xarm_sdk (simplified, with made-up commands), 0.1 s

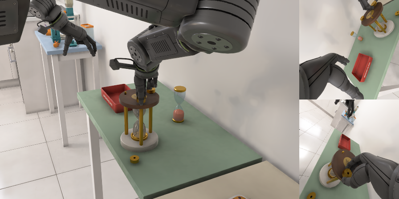R 408 -128 173, -1 -1 -100, 68 73 -1, 20, tips 13 24 104, 20 56 105, 5 56 105, -8 34 50, -18 34 45. L 431 210 229, 20 24 -95, -77 64 0, 81, tips 13 11 103, 20 -89 104, 5 -89 105, -8 -34 56, -18 -32 50. Base. Camera -128 -685 533, 65 63 -42, 70 -71 1
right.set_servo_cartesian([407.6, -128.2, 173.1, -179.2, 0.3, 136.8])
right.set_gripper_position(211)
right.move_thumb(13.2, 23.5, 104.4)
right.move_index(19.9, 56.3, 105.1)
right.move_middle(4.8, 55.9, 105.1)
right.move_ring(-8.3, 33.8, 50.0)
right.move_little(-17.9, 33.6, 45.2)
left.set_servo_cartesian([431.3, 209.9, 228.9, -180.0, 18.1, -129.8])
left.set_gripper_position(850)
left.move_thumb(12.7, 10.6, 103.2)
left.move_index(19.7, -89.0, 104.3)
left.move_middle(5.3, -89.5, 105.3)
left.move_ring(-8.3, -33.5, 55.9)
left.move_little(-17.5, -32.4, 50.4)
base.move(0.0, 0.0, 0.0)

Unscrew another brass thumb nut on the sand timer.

right.set_servo_cartesian([408.1, -128.0, 173.4, -179.6, 0.0, 159.7])
right.set_gripper_position(49)
right.move_thumb(13.2, 37.5, 99.8)
right.move_index(18.9, 49.2, 103.6)
right.move_middle(4.9, 49.2, 103.0)
right.move_ring(-8.3, 34.4, 48.7)
right.move_little(-17.7, 33.6, 44.1)
left.set_servo_cartesian([431.4, 210.2, 228.8, -180.0, 18.1, -129.8])
left.move_thumb(12.6, 10.3, 103.3)
left.move_index(19.2, -89.0, 104.3)
left.move_middle(4.9, -89.5, 105.3)
left.move_ring(-8.3, -34.2, 55.3)
left.move_little(-17.3, -32.5, 50.3)
base.move(0.1, 0.0, 0.0)
